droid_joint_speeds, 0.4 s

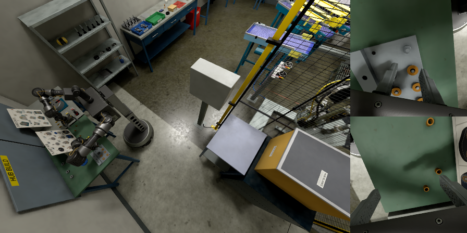R joints 115 37 -125 126 -64 6 80, 435 -269 976, 0 0 -100, 100 6 0, 110. L joints 104 27 -119 132 -65 -6 76, 389 202 923, 0 0 -100, -91 41 0, 40. Torso joints 757. Base. Camera -126 1110 2245, -25 -35 -90, -69 72 -9

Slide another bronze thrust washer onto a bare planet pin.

[0.00, 0.00, 0.00, 0.00, 0.00, -0.01, 0.01, 0.00, -0.06, 0.11, -0.07, 0.01, 0.03, -0.11, -0.18, 0.63, 0.002, 0.000, 0.000, 0.000]
